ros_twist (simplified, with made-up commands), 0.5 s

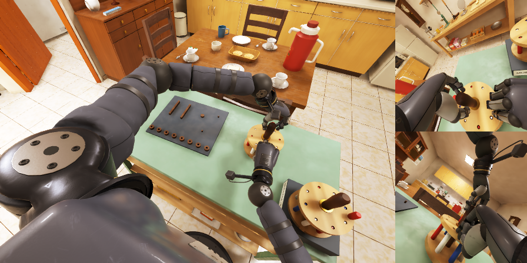R 551 81 93, 70 24 -67, 63 22 74, 0, tips 21 44 80, 17 47 124, 6 44 75, -10 40 66, -23 39 60. L 619 82 157, -1 0 -100, -72 70 1, 36, tips 15 -21 125, 24 -72 126, 6 -72 125, -10 -41 66, -21 -39 59. Base. Head 39 52. Camera 108 47 673, 48 38 -79, 63 -78 0

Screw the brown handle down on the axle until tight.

right_twist: {linear: {x: 0.000, y: 0.000, z: 0.000}, angular: {x: 0.00, y: 0.00, z: 0.00}}
right_gripper: {position: 0.000}
right_thumb: {thumb_x: 0.000, thumb_y: 0.000, thumb_z: 0.000}
right_index: {index_x: 0.001, index_y: -0.003, index_z: -0.001}
right_middle: {middle_x: 0.000, middle_y: 0.000, middle_z: 0.000}
right_ring: {ring_x: 0.000, ring_y: 0.000, ring_z: 0.000}
right_little: {little_x: 0.000, little_y: 0.000, little_z: 0.000}
left_twist: {linear: {x: 0.000, y: 0.001, z: -0.001}, angular: {x: 0.00, y: 0.00, z: 1.65}}
left_gripper: {position: 0.036}
left_thumb: {thumb_x: 0.000, thumb_y: 0.000, thumb_z: 0.000}
left_index: {index_x: 0.000, index_y: 0.000, index_z: 0.000}
left_middle: {middle_x: 0.000, middle_y: 0.000, middle_z: 0.000}
left_ring: {ring_x: 0.000, ring_y: 0.000, ring_z: 0.000}
left_little: {little_x: 0.000, little_y: 0.000, little_z: 0.000}
cmd_vel: {linear: {x: 0.000, y: 0.000}, angular: {z: 0.000}}
head: {pan: 0.00, tilt: 0.00}
